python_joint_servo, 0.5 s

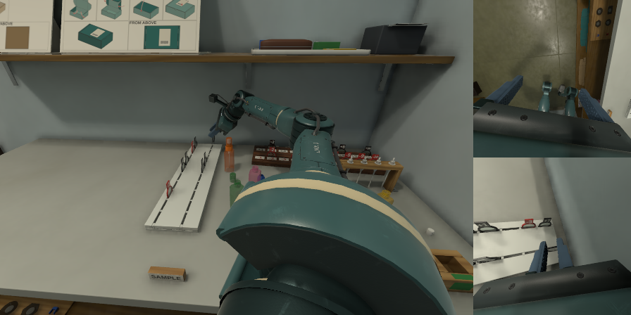R joints 91 88 -88 54 -69 51 -68, 460 -753 95, 71 -13 -70, 25 -87 42, 19. L joints 129 25 -114 69 124 -98 39, 520 169 247, 0 0 -100, 0 -100 0, 110. Torso joints 252. Base. Head -67 29. Camera 65 -83 406, 34 -80 -49, -92 -39 0
right.servo_j([1.593, 1.544, -1.544, 0.935, -1.207, 0.897, -1.182])
right.gripper.move(0.019)
left.servo_j([2.250, 0.433, -1.985, 1.202, 2.169, -1.709, 0.682])
left.gripper.move(0.110)
torso.move(0.252)
base.move(0.000, 0.000, 0.000)
head.move(-1.166, 0.509)

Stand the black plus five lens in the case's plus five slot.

right.servo_j([1.659, 1.747, -1.512, 1.201, -1.489, 0.897, -0.693])
right.gripper.move(0.016)
left.servo_j([2.251, 0.431, -1.981, 1.196, 2.169, -1.716, 0.681])
torso.move(0.250)
